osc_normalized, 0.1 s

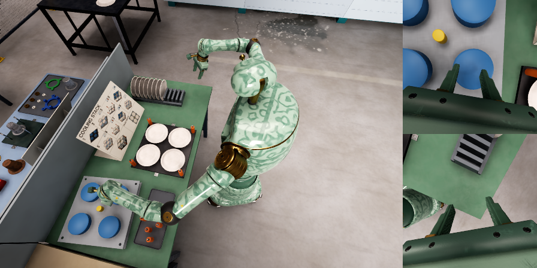R 473 -355 220, 24 12 -96, 76 -64 11, 63. L 578 517 108, 34 3 -94, 8 -100 0, 42. Base. Camera 55 519 1127, 21 -44 -87, -92 -39 -2

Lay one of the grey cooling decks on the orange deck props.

[0.000, 0.000, 0.000, 0.000, 0.000, 0.000, -0.15, 0.000, 0.000, 0.000, 0.000, 0.000, 0.000, 0.24, -0.026, 0.143, -0.033]
